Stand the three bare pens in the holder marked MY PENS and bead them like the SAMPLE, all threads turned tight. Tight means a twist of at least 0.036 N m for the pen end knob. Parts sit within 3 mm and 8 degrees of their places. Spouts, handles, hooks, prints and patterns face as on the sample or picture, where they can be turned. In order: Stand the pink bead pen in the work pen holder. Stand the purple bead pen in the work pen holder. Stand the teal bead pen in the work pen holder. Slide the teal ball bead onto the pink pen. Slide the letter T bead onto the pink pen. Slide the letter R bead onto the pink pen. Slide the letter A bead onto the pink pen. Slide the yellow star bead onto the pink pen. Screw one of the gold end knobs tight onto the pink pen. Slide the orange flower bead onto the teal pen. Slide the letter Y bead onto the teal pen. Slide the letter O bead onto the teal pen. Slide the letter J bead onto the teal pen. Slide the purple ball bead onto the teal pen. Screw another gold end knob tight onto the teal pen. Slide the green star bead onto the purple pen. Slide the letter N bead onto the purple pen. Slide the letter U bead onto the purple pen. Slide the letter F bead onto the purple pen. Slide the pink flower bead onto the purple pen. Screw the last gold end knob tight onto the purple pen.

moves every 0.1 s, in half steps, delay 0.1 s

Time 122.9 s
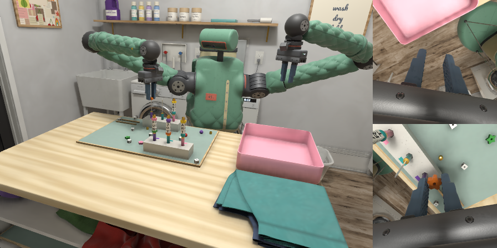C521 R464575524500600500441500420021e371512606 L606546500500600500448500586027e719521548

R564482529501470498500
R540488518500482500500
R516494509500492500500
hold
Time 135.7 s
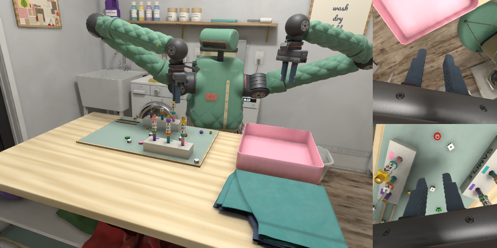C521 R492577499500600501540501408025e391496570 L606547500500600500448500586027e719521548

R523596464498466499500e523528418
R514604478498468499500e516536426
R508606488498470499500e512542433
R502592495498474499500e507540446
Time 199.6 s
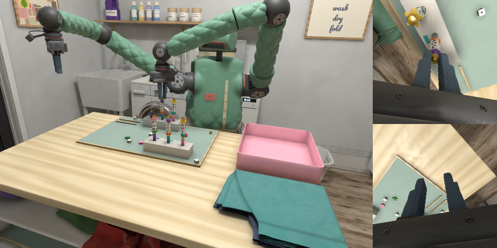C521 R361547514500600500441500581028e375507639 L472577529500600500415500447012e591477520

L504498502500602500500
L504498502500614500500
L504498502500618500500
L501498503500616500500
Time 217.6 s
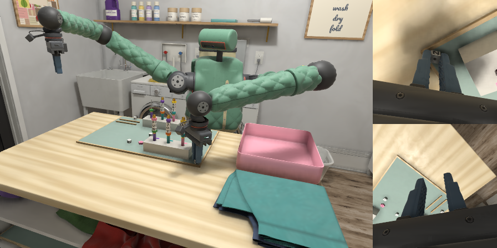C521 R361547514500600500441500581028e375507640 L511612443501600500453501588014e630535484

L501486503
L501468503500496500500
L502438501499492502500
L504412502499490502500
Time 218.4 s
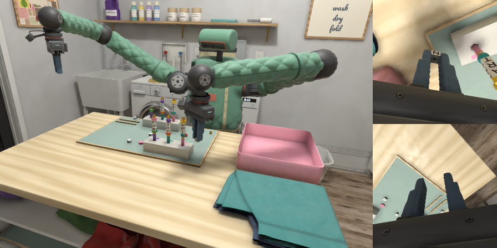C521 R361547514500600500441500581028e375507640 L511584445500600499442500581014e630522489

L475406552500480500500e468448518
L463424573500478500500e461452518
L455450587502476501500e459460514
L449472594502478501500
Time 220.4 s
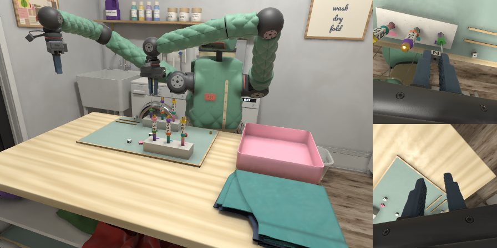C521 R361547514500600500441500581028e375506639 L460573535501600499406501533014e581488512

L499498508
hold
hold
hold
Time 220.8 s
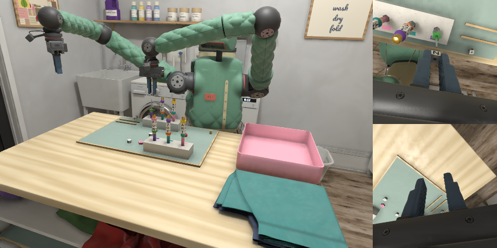C521 R361547514500600500441500581028e375506639 L459573536500600500405500532014e580488513

hold
L500496504
hold
hold
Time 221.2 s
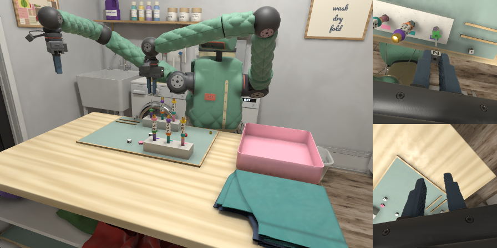C521 R361547514500600500441500581028e375507639 L459573537500600500405500532014e580488513

hold
L500508496
L498516490
L498520490
L502516496
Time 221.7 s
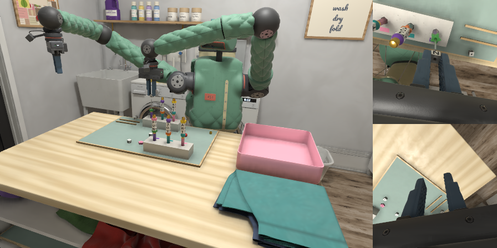C521 R361547514500600500441500581028e375507639 L458576535500600500405500532014e579489512

L502522501
L502532501
L500546500
L501552498
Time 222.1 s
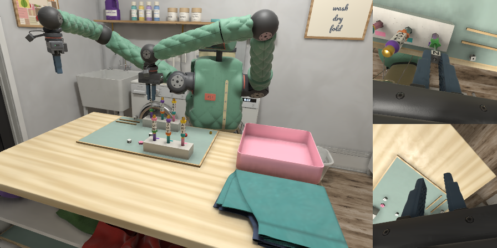C521 R361547514500600500441500581028e375507639 L458583534500600500405500532014e577492510

L502544501
L502530501
L503514503
hold
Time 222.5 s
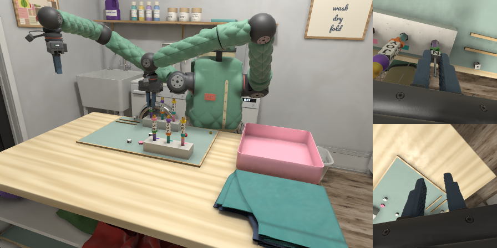C521 R361547514500600500441500581028e375507639 L458590534500600500405500532014e576495509

hold
L502498501
hold
hold
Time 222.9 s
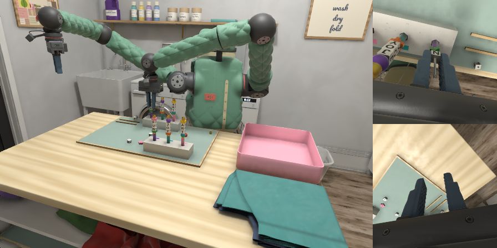C521 R361547514500600500441500581028e375507639 L458590534500600500405500532014e576495509

hold
L503498503500500500511
hold
hold
L502496501
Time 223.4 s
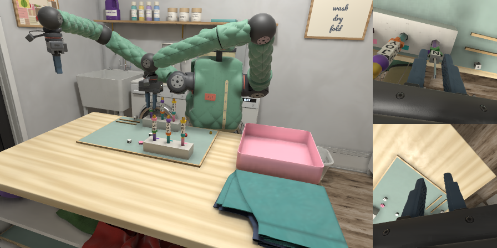C521 R361547514500600500441500581028e375507639 L458590534500600500405500532025e576495509

L501488498
L499472493500502500500
L493474473500504500500
L482492442500508500500
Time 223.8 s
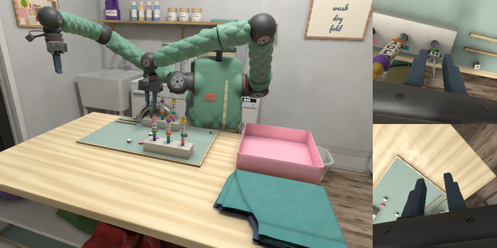C521 R361547514500600500441500581028e375507639 L458587533500600500406500533025e576495509

L475518419500510500500
L472532411500514500500
L472538411499514502500
L473540413499512502500
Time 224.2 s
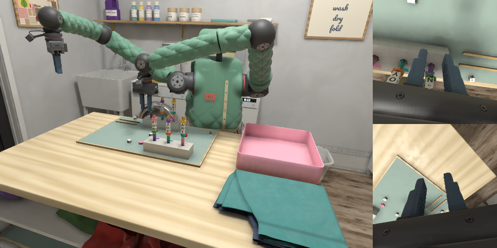C521 R361547514500600500441500581028e375507639 L452591516501600501409500541025e574504503

L475540414497510501500
L475542414497510501500
L474540416500510500500
L474540416500510500500
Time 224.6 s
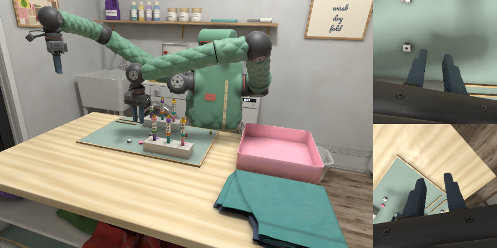C521 R361547514500600500441500581028e375507639 L446600498500600500412500548025e569516498

L477536424497510501500e461554489
L481530439497508501500e463546494
L489518460
L495506482499502502500
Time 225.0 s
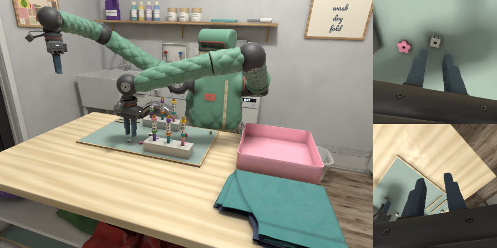C521 R361547514500600500441500581028e375507640 L441608484501600500415500553025e564523496

hold
hold
hold
L502508501500498500500
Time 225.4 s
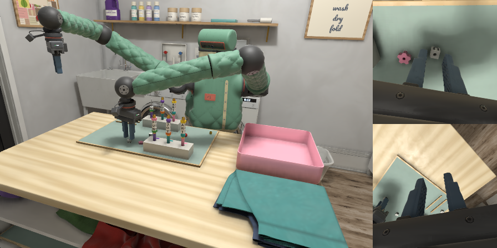C521 R361547514500600500441500581028e375507639 L441609483500600500415500553025e564524496

L501518503
L503522503500498500500
L503518503
L504508502
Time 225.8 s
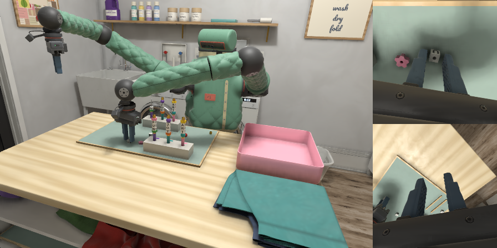C521 R361547514500600500441500581028e375507639 L441612483500600500415500552025e564526495

hold
hold
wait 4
L502496501
hold
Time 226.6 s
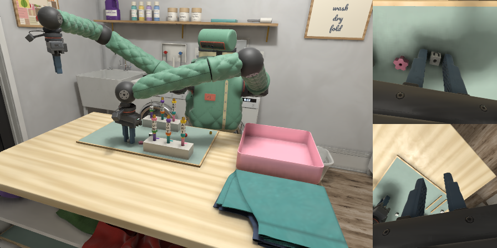C521 R361547514500600500441500581028e375507639 L441613482500600500415500552025e564526495

hold
hold
L504498502500500500484
hold
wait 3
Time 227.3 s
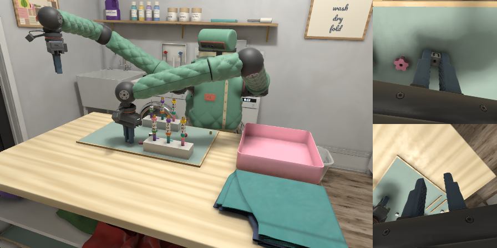C521 R361547514500600500441500581028e375507639 L441613482500600500415500552014e564526495

hold
L503486508
L507470518500498500505
L514452537500496500500
L524438563500492500500
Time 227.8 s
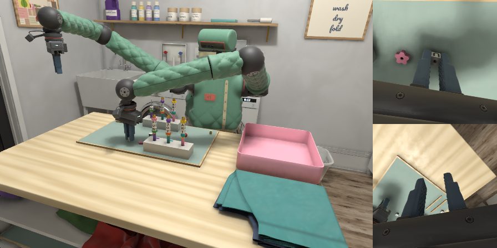C521 R361547514500600500441500581028e375507639 L442609486500600500414500551014e565522496

L531428584500490500500
L532424591500490500500
L531426593500490500500
L532424591500490500500
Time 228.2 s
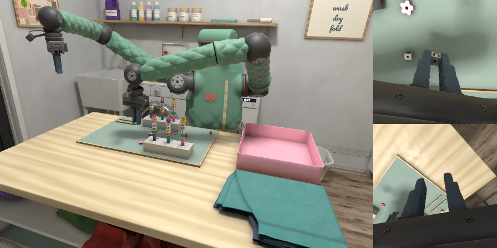C521 R361547514500600500441500581028e375507639 L448594503500600499411500545014e572509501

L531426593501490498500e513444530
L532428591503490499500e512444532
L533428593502488501500e512446532
L534432592500488500500
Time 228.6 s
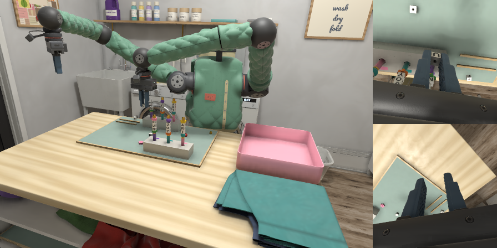C521 R361547514500600500441500581028e375506639 L454580521500600500407500538014e577495508

L531448584500488500500
L523472565
L515492540503496499500
L507498518
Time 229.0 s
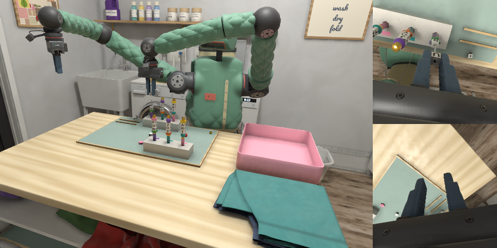C521 R361547514500600500441500581028e375506639 L459573535500600500405500533014e580488512

hold
hold
hold
L500510500
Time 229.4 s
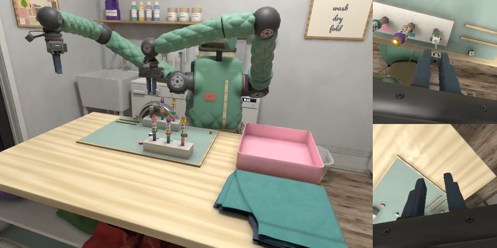C521 R361547514500600500441500581028e375506639 L459573535500600501405500532014e580488512

L499522497
L499526497
L501522498
L501532498
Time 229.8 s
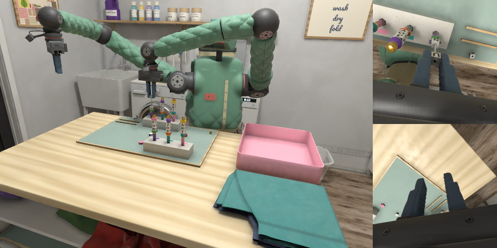C521 R361547514500600500441500581028e375506639 L458578535500600501405500532014e579490511

L503544499
L502546501
L502534501
L502518501
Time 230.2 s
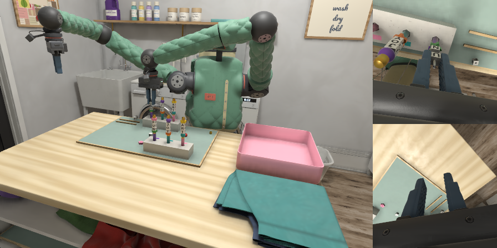C521 R361547514500600500441500581028e375506639 L458587534500600501405500532014e576493509

hold
hold
L501496503497500501511
hold
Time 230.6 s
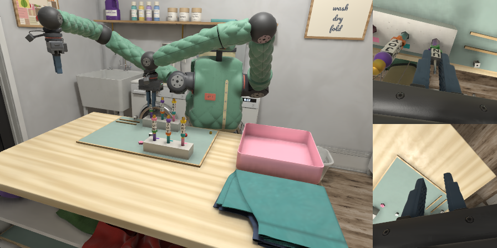C521 R361547514500600500441500581028e375506639 L458588534500600500405500532015e576493509

L501498503500500500500
hold
hold
L504496502e492528483
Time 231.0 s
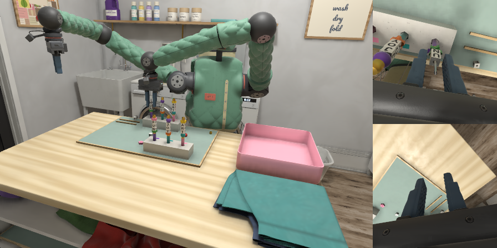C521 R361547514500600500441500581028e375506639 L458588534500600500405500532025e576493509

Le495548467
Le494560460
Le492564459
Le493564462
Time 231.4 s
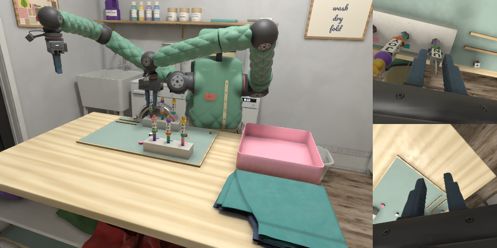C521 R361547514500600500441500581028e375506639 L458588534500600500405500532025e577502503

Le490566463
L501496503e491564467
L501478503e492542479
L502454501502496501500
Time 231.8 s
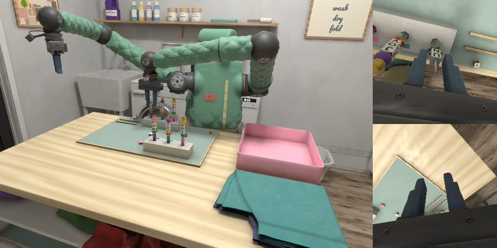C521 R361547514500600500441500581028e375507639 L458587534500600500405500532025e577513497

L503420503504492500500
L500402509507490499500
L481434522508488497500
L456494540510484498500
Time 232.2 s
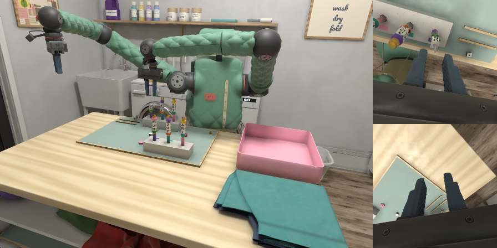C521 R361546514500600500441500581028e375506639 L457571536501600504403500526025e578508499

L440552550510484498500
L439578549510486498500
L444588547509488500500
L446588548506488501500
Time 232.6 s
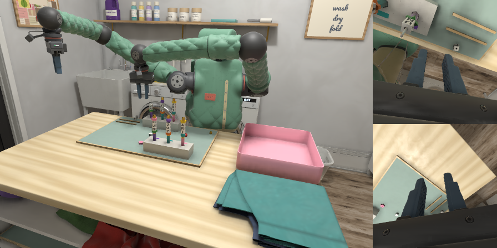C521 R360547514500600500441500581028e375506639 L444585545502599511401500516025e563514501

L448586547506488501500
L449588545507488499500
L464576532507490499500
L478562519504492500500
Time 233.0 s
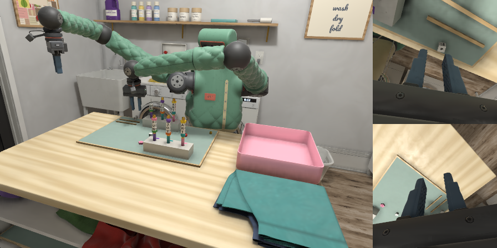C521 R361547514500600500441500581028e375506639 L434603554502599516400501508025e550523503

L493534510
hold
hold
L502496501
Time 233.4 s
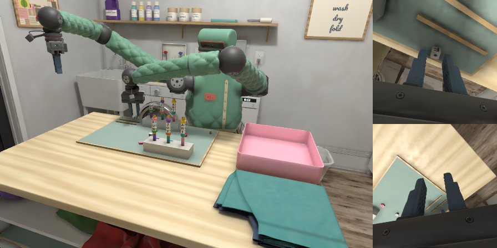C521 R361547514500600500441500581028e375506639 L433608555501599517400500506025e549526503

hold
hold
hold
hold
hold
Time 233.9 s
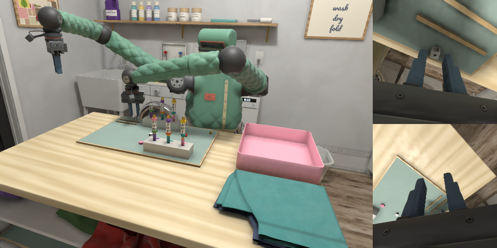C521 R361547514500600500441500581028e375506639 L433608554501599517400500506025e548526503

L502510501500498500500
L502520501500494500500
L502524501
L502518501
L501512503
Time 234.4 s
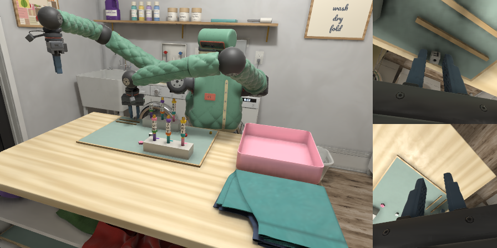C521 R361547514500600500441500581028e375506639 L433612554501598517400500503025e548527502

L501502503
hold
hold
L502498501500500500484
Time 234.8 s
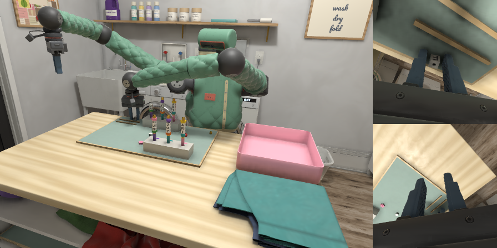C521 R361547514500600500441500581028e375506639 L433613554501598517400500503025e548528502

hold
hold
L503496503
L504494502
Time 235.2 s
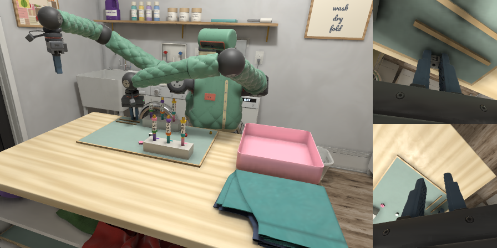C521 R361547514500600500441500581028e375506639 L433613554501598517400501503014e548528502

L508478497
L515456491499504502505
L529430480499508502500
L542412469500512500500
